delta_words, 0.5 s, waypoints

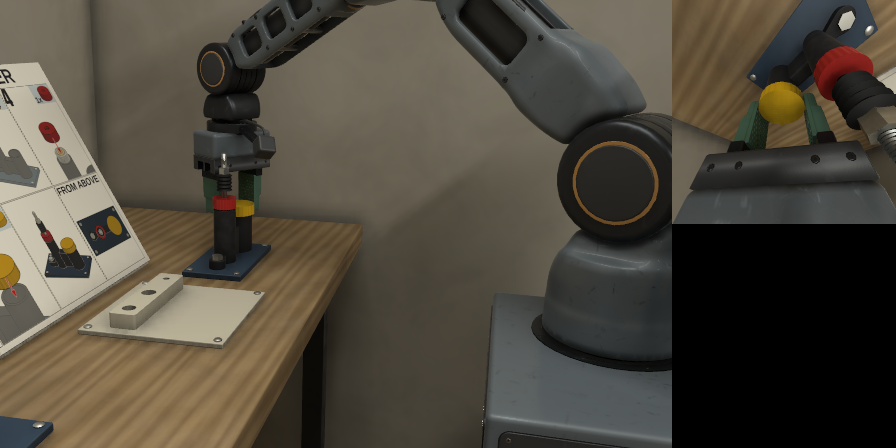R -141 243 1033, 0 100 0, -73 0 -68, 46. Camera 318, 1 25 97, 100 -3 0

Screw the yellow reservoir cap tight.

R right 5 away 3 cw 26 close 10
